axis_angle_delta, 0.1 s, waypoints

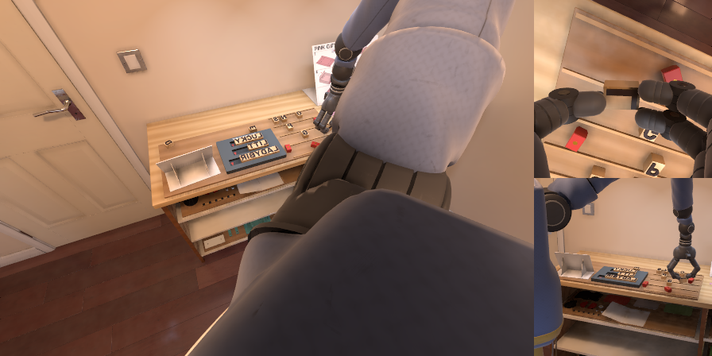R 269 -897 84, 1 -1 -100, 31 95 -1, 28, tips 0 -28 158, 15 23 160, -15 23 161. Base. Head -59 51. Camera 91 -75 708, 33 -53 -78, -86 -52 0

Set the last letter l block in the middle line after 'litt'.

position: 4.9 4.6 -0.1; rotation: 0.01 0.01 1.00 12.0; gripper: 1.4; thumb: 0.0 0.3 -0.1; index: 0.0 -0.2 -0.1; middle: 0.0 -0.2 -0.2
base: 0.0 0.0 0.0
head: 0.1 0.0
